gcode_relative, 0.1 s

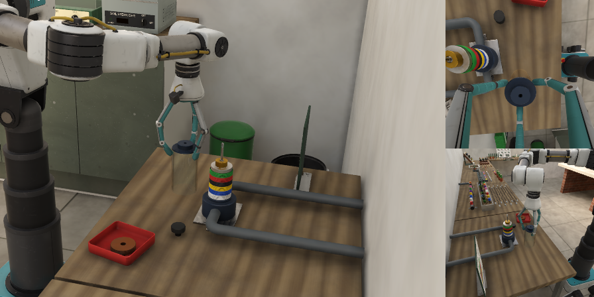R 486 -14 121, 1 0 -100, -85 53 0, 62, tips 0 -37 199, 34 20 199, -32 19 199. Base. Camera 918 -1272 739, -23 88 -41, 96 28 5

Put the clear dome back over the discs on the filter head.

G91 G1 X0.1 Y0.0 Z7.4 A0.0 B0.0 C0.0 S47.4
